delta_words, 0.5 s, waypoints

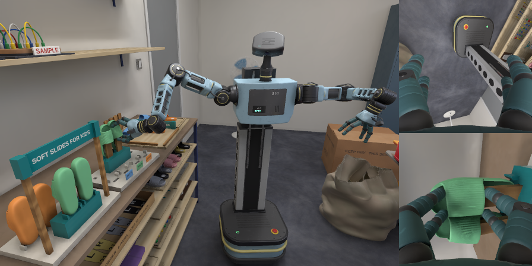R -398 405 1067, -91 26 33, 26 96 -4, 53, tips 19 -35 131, 19 34 131, -19 34 131, -19 -35 131. L 768 456 1099, -37 92 13, -93 -36 -8, 112, tips 19 66 131, 19 -66 131, -19 -66 131, -19 66 131. Base. Camera 594, -1 37 93, 100 2 0

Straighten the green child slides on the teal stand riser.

R right 2 near 1 tipaway 0 open 10t500495500i500506500m500506500r500496500 L right 0 tipaway 0 B500500500
